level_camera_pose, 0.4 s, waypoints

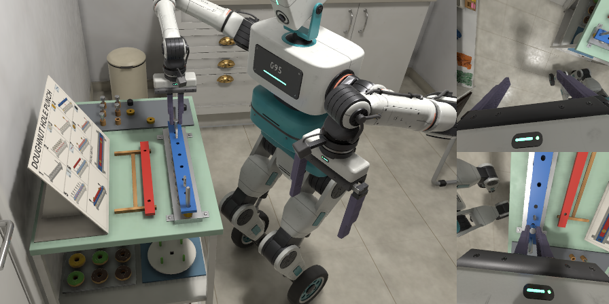R -123 866 1202, 0 100 0, -98 0 -18, 17. L 227 672 637, 0 100 0, -61 0 79, 128. Base. Camera 972, 4 64 77, 100 -6 0
R469717550500600500402500482017 L557668409500600500439500579128 B500500500

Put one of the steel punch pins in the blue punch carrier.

R469722550500600500402500482014
